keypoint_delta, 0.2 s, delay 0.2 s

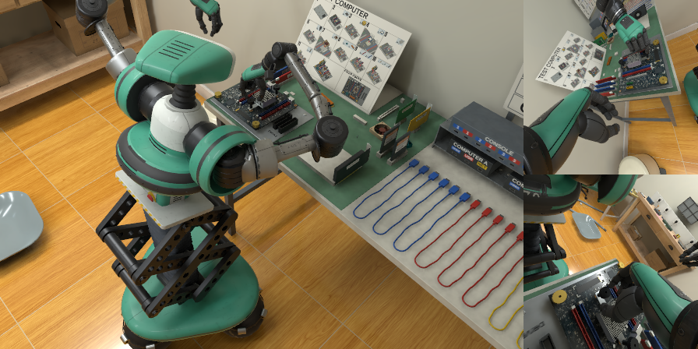R -38 1033 1301, 1 100 1, -95 1 31, 19, tips 15 23 124, 15 71 125, 6 44 74, -10 41 66, -21 40 59. L -198 939 1565, 1 100 1, -94 0 34, 13, tips 15 -33 125, 24 -61 126, 7 -61 126, -10 -41 66, -21 -39 59. Base. Camera 1964, -1 74 67, 100 1 0

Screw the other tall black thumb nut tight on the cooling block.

R498506502490500532500499463t500501500i500500500m500500500r500500500l500500500 L499500500497499502505499499t500500500i500500500m500501500r500500500l500500500 B500500500
